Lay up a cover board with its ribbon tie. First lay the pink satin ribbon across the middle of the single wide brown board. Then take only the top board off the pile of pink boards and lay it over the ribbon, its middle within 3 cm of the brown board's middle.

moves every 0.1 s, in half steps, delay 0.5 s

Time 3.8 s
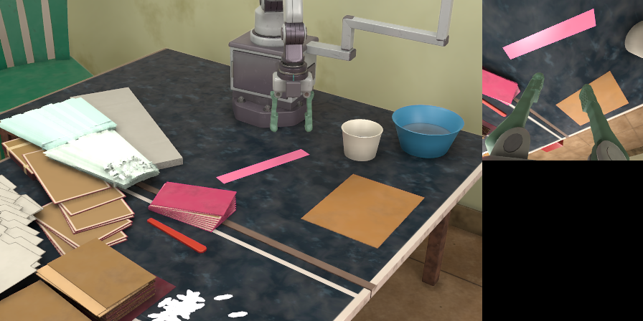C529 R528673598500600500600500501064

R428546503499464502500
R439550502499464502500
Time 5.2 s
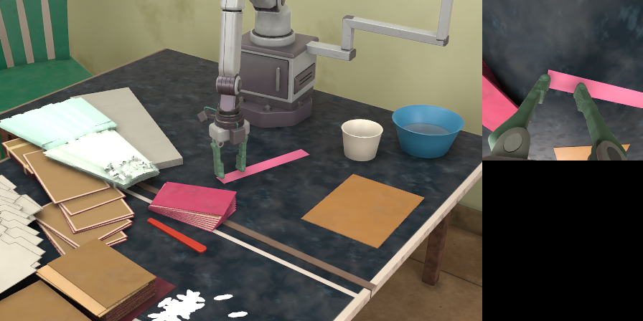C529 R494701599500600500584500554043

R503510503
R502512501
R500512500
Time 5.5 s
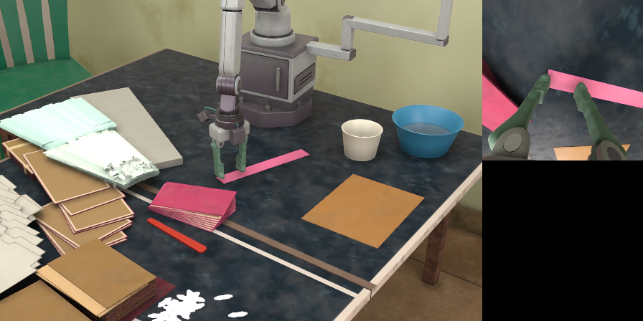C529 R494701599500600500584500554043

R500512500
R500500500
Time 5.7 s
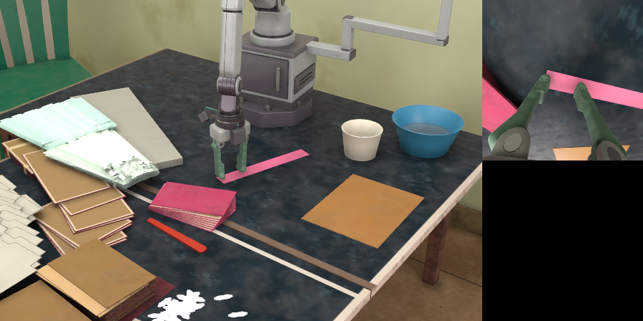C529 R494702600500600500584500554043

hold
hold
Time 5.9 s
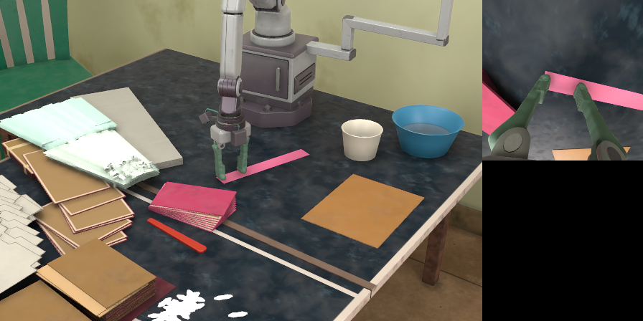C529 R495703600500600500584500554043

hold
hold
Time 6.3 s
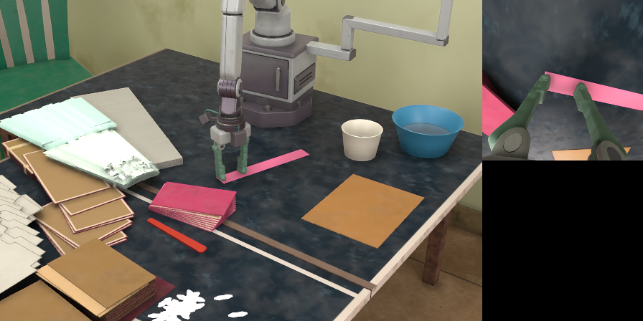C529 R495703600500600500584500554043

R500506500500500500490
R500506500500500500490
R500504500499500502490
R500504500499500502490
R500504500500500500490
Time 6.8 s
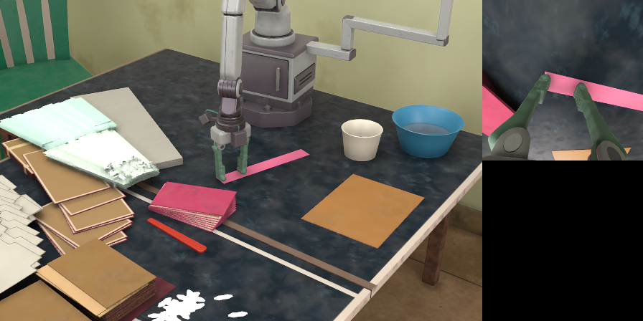C529 R495704600500600500584500554043

R498502499500500500490
R498502499500500500490
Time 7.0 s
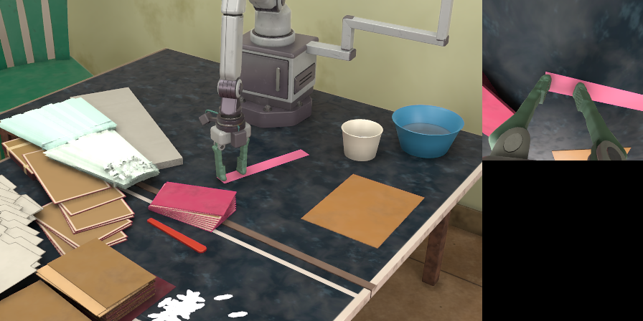C529 R495704600500600500584499554034

R500496500500500500487
R500488500
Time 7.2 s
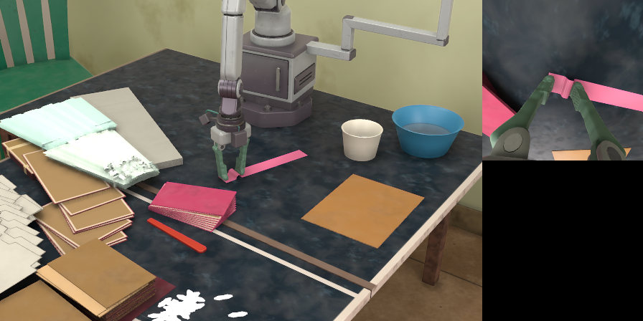C529 R495704600500600500584500554027

R500474500
R500464500
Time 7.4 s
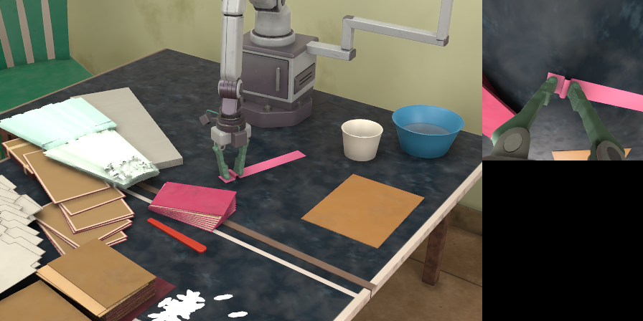C529 R495704600500600500584500554017

R500464500
R500470500
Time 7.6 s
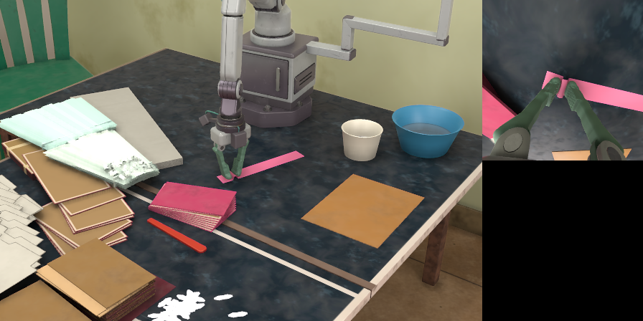C529 R495704600500600500584500554007

R500482500
hold
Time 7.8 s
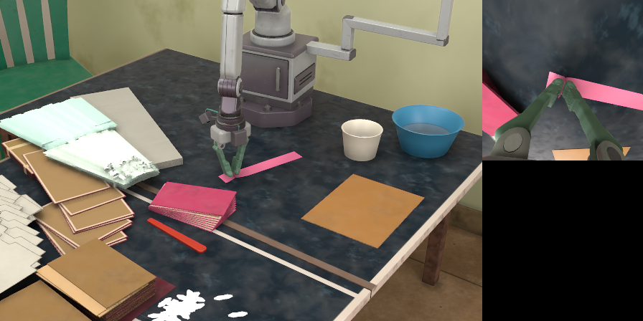C529 R495702600500600500584500554002

R500500500
hold
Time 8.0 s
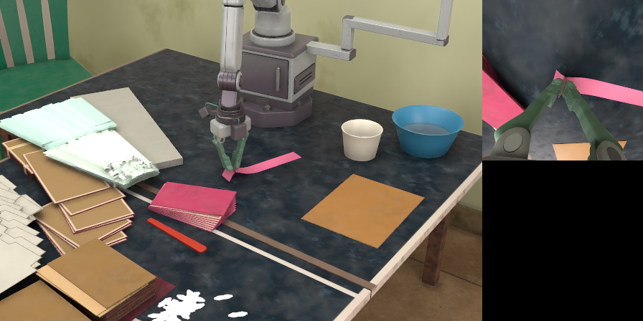C529 R495698600500600500584500554002

hold
hold
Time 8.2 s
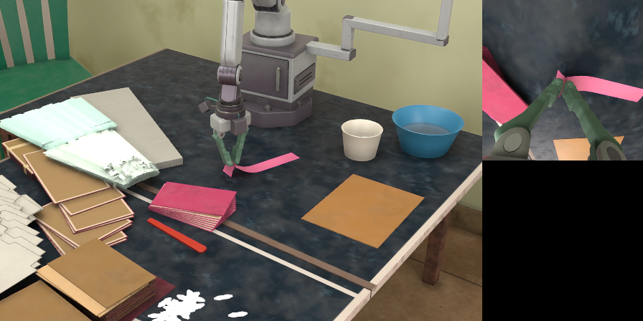C529 R495695600500600500584500554002

hold
hold
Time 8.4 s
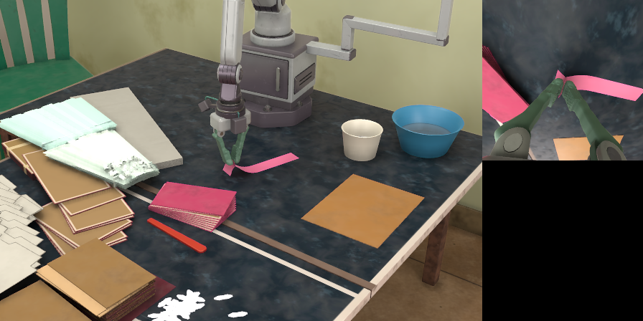C529 R495695600500600500584500554002

hold
hold
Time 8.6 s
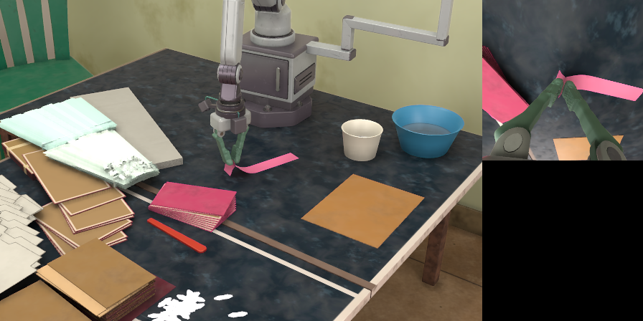C529 R495695600500600500584500554002

hold
hold
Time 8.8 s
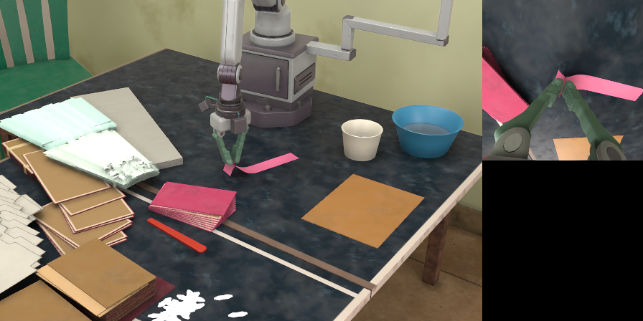C529 R495695600500600500584500554002

hold
hold
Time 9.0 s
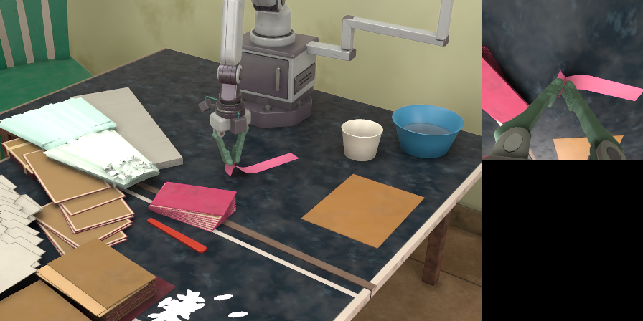C529 R495695600500600500584500554002

hold
hold
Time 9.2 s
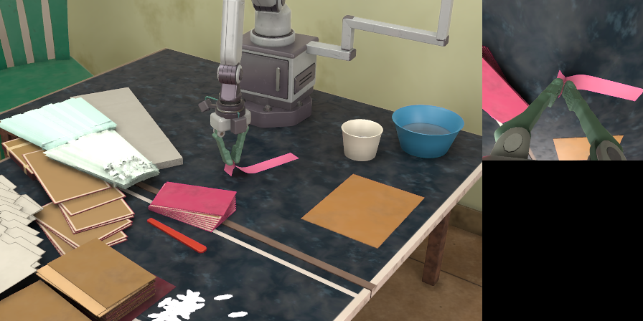C529 R495695600500600500584500554002

hold
hold
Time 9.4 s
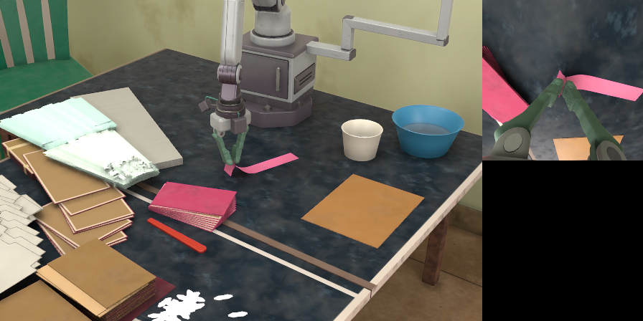C529 R495695600500600500584500554002

hold
hold
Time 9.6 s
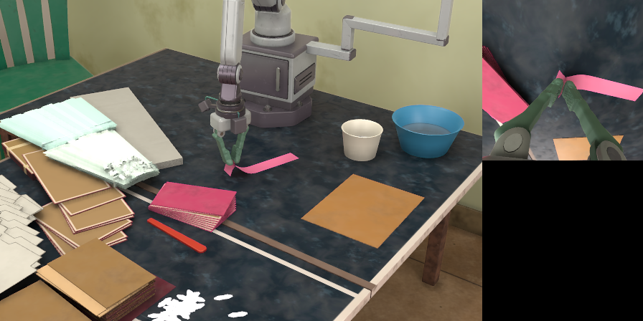C529 R495695600500600500584500554002

hold
hold
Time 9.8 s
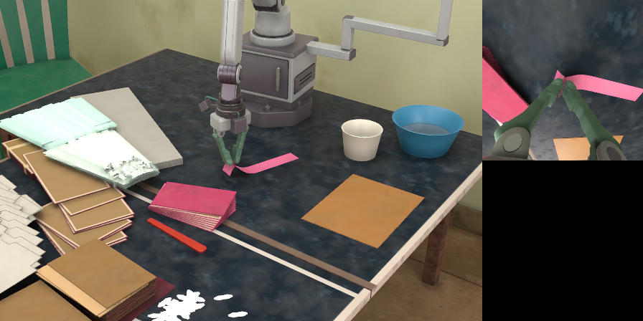C529 R495695600500600500584500554002

hold
hold
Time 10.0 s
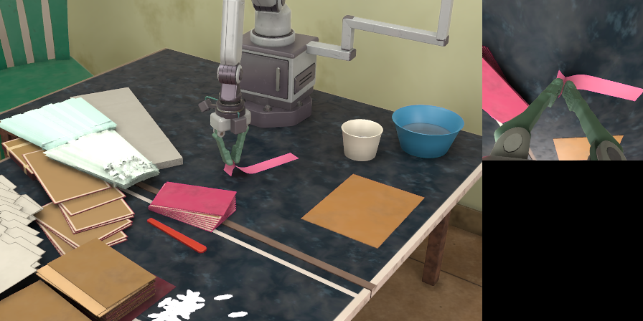C529 R495695600500600500584500554002

hold
hold
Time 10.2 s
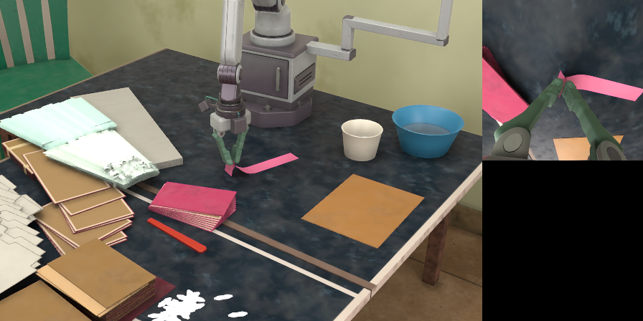C529 R495695600500600500584500554002

hold
hold
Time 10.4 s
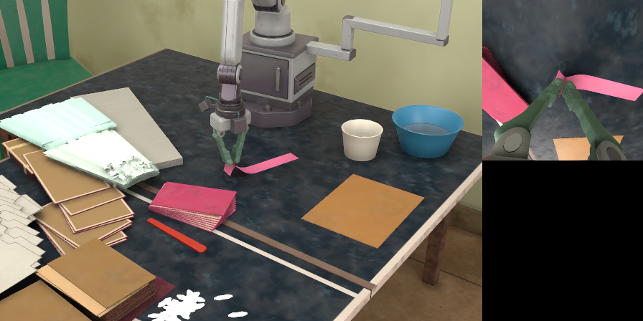C529 R495695600500600500584500554002

hold
hold
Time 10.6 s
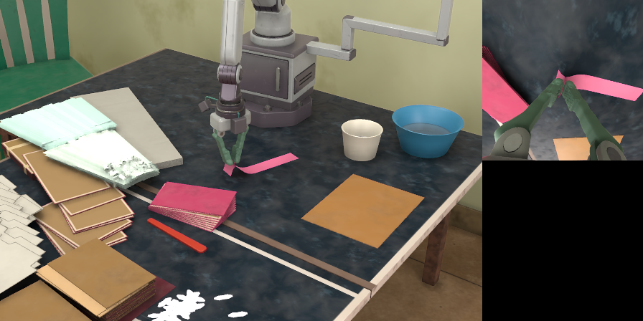C529 R495695600500600500584500554002

R504488498500492500500
R508474496500482500500
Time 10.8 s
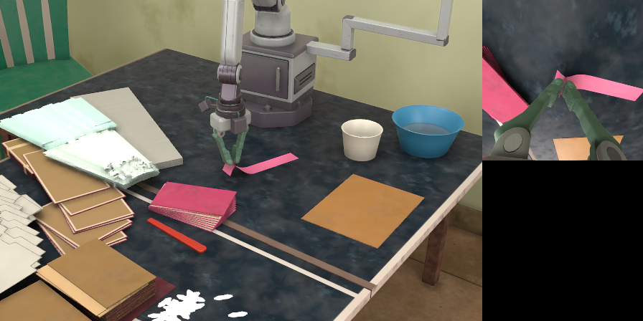C529 R495695600500600500584500554002

R514458496500472500500
R518448494500466500500
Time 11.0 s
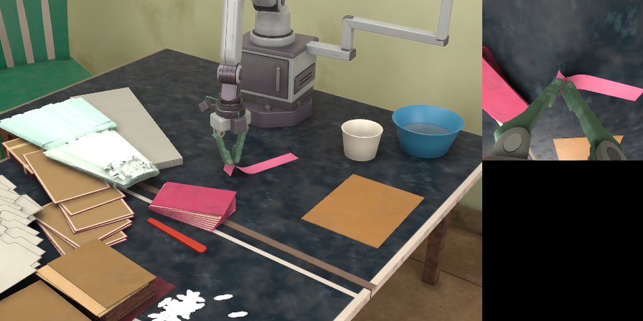C529 R495695600500600500584500554002

R518444494500464500500
R518444494500464500500
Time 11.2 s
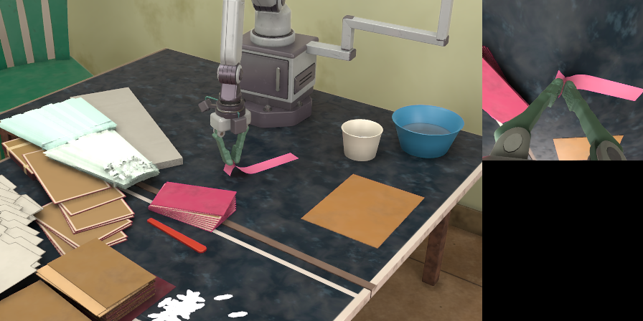C529 R495695600500600500584500554002

R522440492500462500500
R525436492500462500500
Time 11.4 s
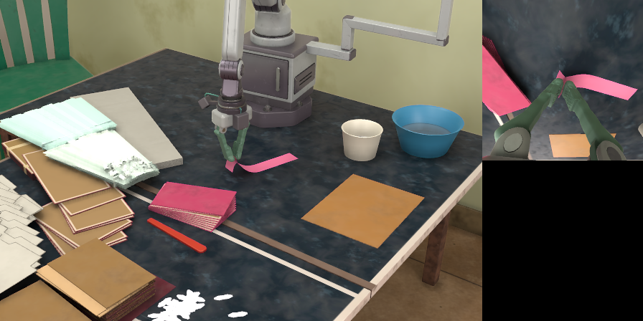C529 R496691600500600500579500561002

R526438490500464500500
R526444490500464500500
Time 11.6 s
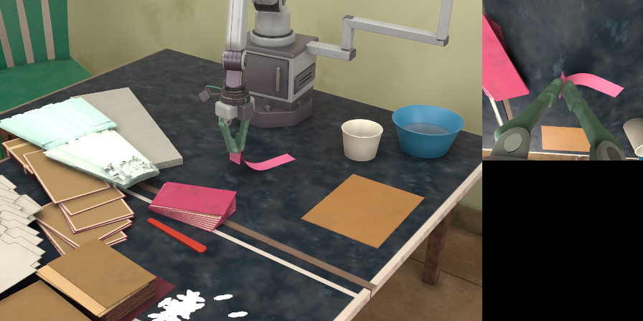C529 R498685599500600500570500571002

R529450490500462500500
R529454490501462498500
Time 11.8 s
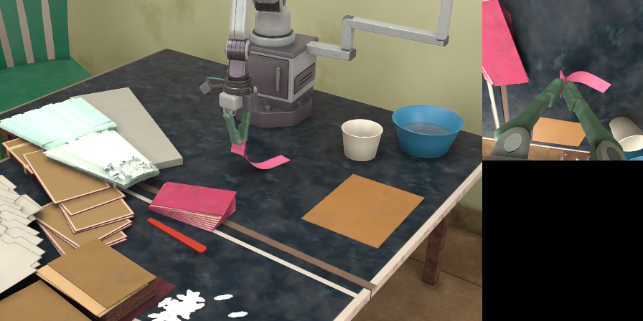C529 R500679598500600500560500580002

R529458490501464498500
R532462490500464500500
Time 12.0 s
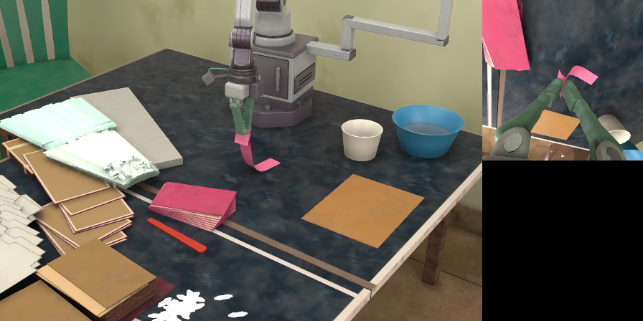C529 R503672597500600500548500588002

R535468490500464500500
R534472487500462500500
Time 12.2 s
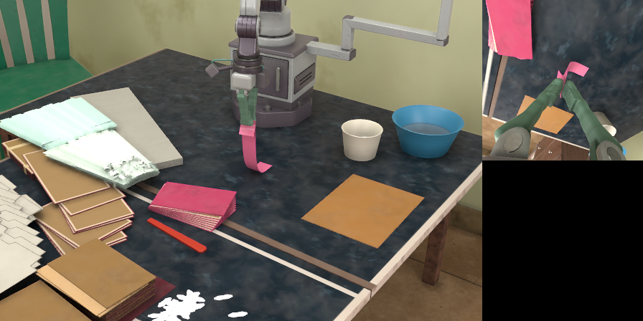C529 R506666596500600500535501594002

R536478488500462500500
R536482488500464500500
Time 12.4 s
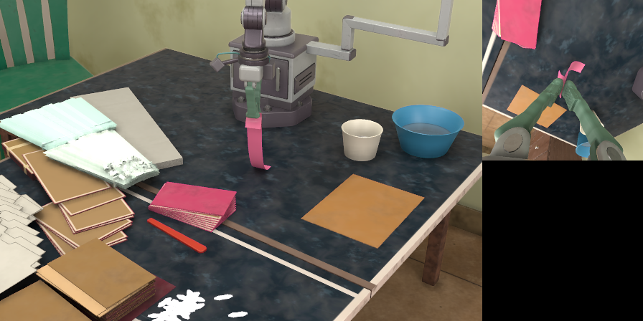C529 R509661595500600500521500598002

R537486487500464500500
R540490486500462500500
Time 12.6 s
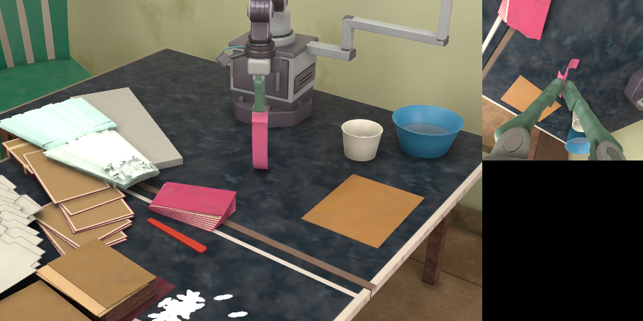C529 R512657594500600500508500600002

R547496484500462500500
R554498482500464500500
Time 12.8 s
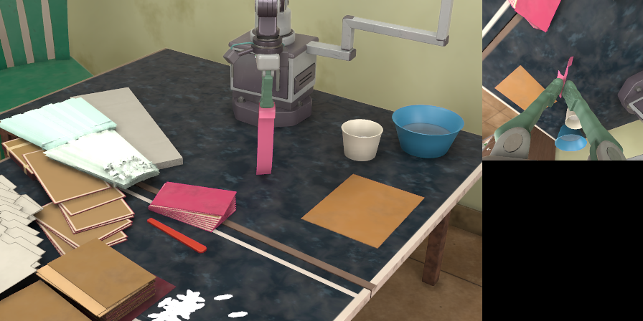C529 R516654593500600500494500600002

R558498480500464500500
R559500479500464497500
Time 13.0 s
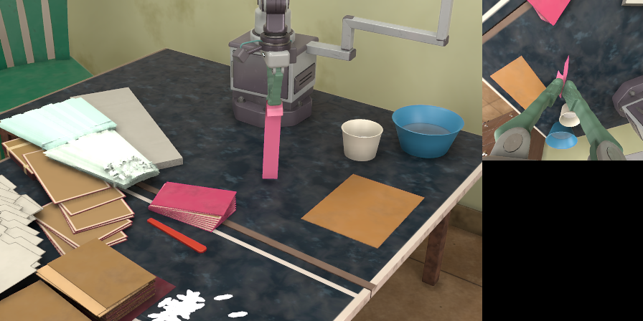C529 R520653591500600500480500598002

R558502477500464497500
R552506478500464500500
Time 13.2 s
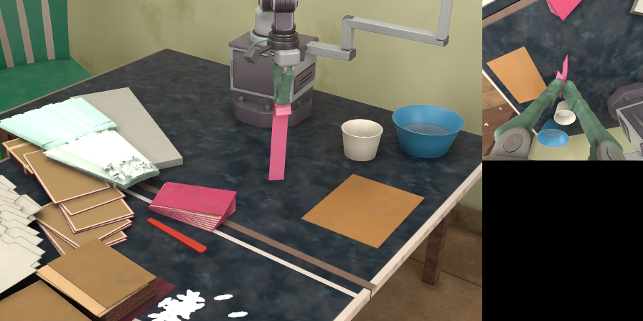C529 R524652590499600500466500594002

R543510476500464500500
R536514475498464499500
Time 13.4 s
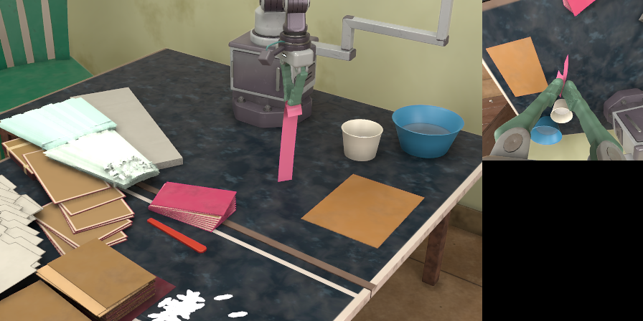C529 R530652588499600500454499589002

R539524472495474496500
R545536467494486492500
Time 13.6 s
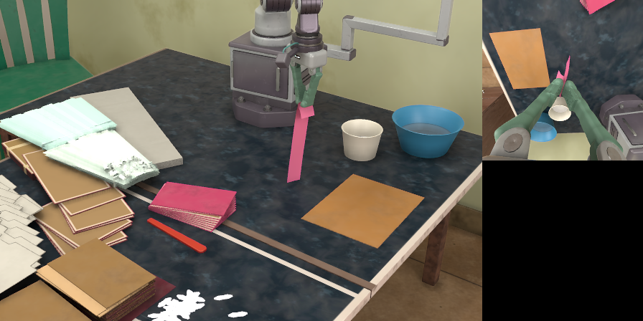C529 R537652585500600500442500582002

R554554459492494488500
R564566451490498487500
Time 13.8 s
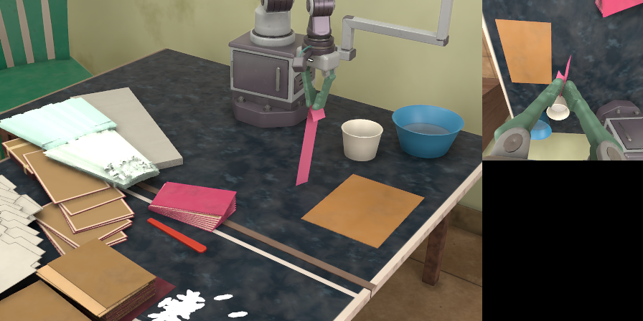C529 R542652583499600500431499573002

R566572451489500485500
R568574450486500483500
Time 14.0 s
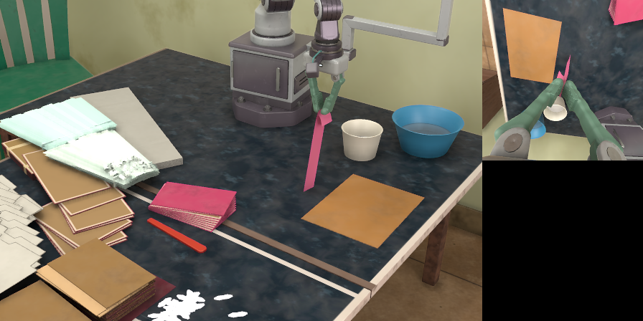C529 R546654580500600500423500563002

R568574450486500483500
R568574450486500483500
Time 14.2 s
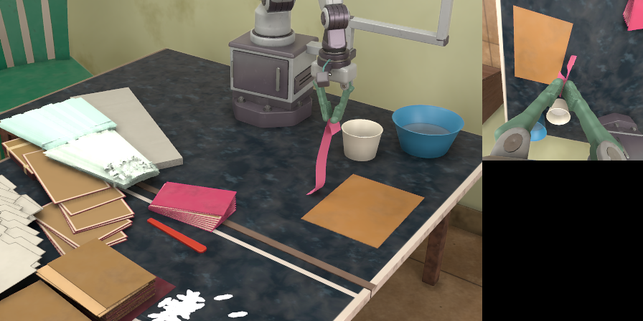C529 R551659576504600498420504560002

R566572451487500484500
R562570453487500484500
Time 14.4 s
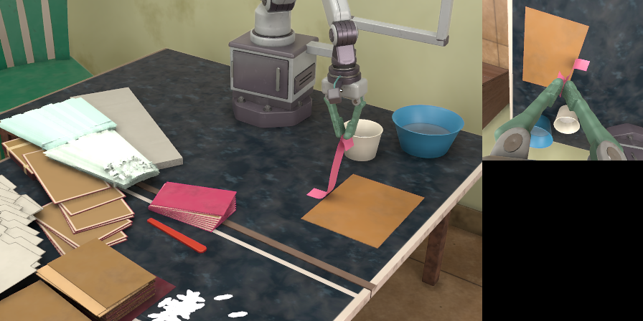C529 R558666571508600495420510560002

R549560463490502487500
R537548471494502492500
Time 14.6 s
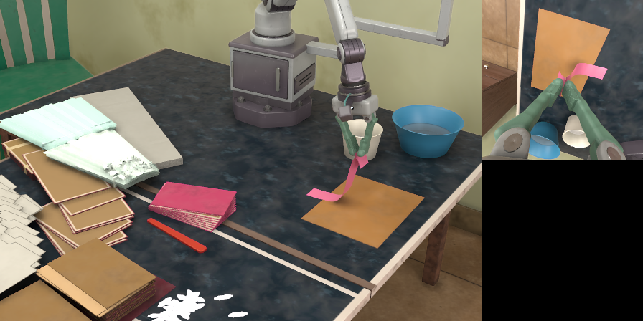C529 R566675565514598490421518559002

R528542476495500496500
R522540482
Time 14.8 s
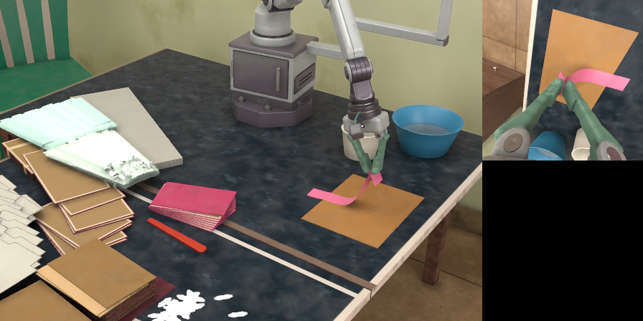C529 R573683560520597486422525558002

R517534488
R513526490498502499522
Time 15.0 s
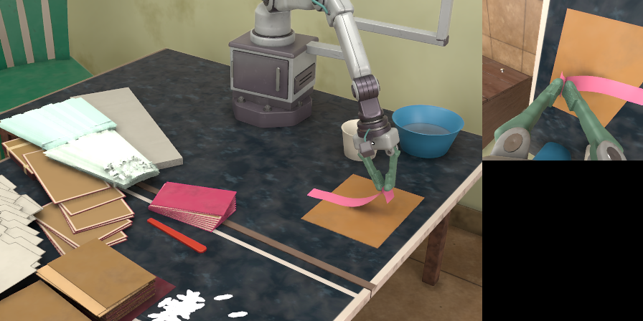C529 R579690555525595482423531557002

R507510495
R503494497500500500500
